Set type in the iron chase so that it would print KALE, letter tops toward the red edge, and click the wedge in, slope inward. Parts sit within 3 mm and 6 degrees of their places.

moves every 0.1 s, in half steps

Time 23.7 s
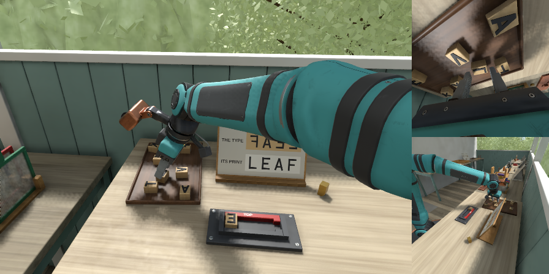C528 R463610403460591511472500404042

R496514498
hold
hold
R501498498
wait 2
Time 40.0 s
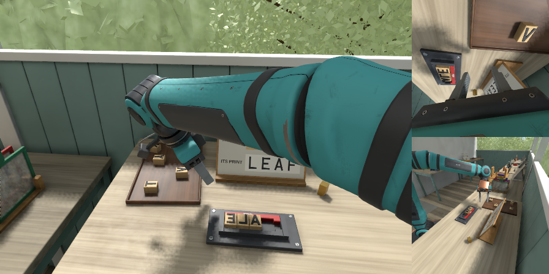C528 R491599386545588518462501592050

R387498632508440490500
R390498634509440491500
R393498638510440490500
R398498640512440491500
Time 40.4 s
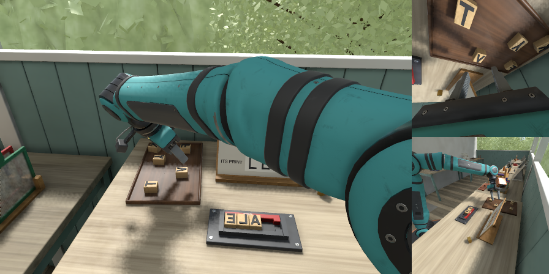C528 R473599408541584535433501575050

R402500642511438492500
R407508641512440495500
R415518634512444495500
R431526615511454497500
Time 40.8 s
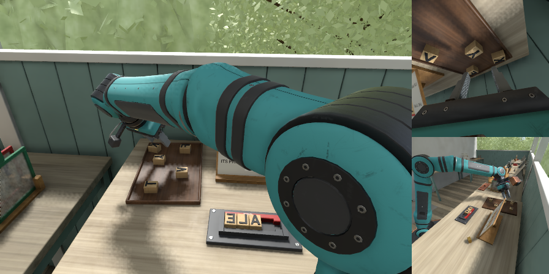C528 R458601431530580551413501549050

R447530589510462499500
R467526560507474499500
R484518534
R494510515
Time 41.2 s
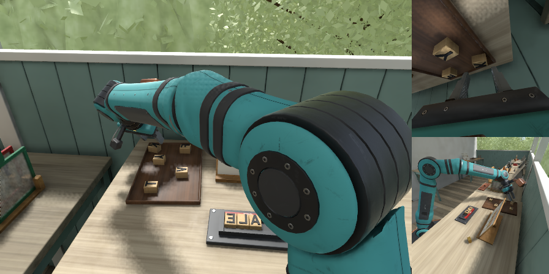C528 R452606441523579557407501536050

R500502504504498502500
hold
hold
hold
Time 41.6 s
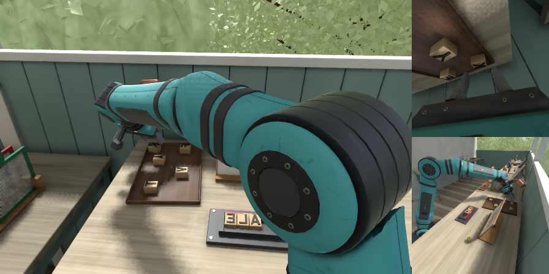C528 R452606442522578558407500536050

R500506500
R502514501
R503522504
R503522504
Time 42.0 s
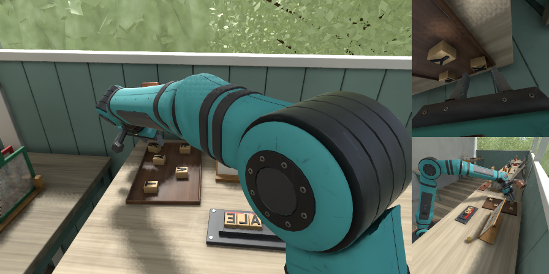C528 R452609442522578559407500536050

R503518504
R502514501
hold
hold
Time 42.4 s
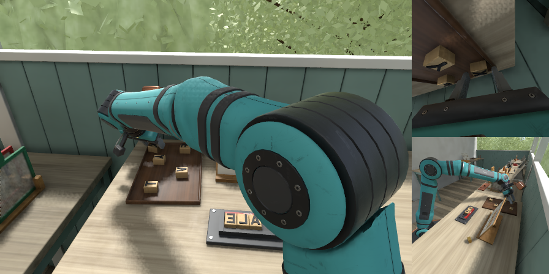C528 R452611443522578559407500536050

hold
hold
R501496498500498500460
R501496498500498500460
R501496498500500500460
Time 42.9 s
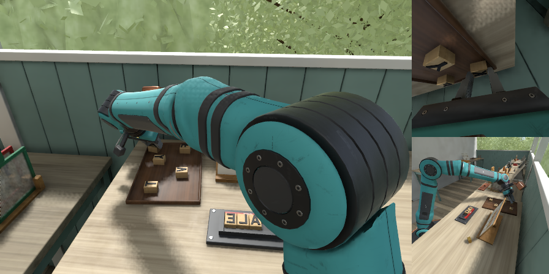C528 R452611443522578559406500535033

hold
R501492498
R501486498
R502468496
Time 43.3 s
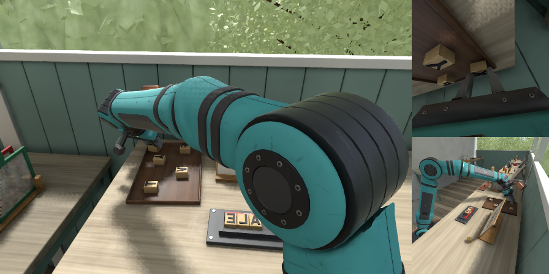C528 R452611443522578558407500536033

R502448496
R508436486500504500500
R518438471500510500500
R536454442500520500500
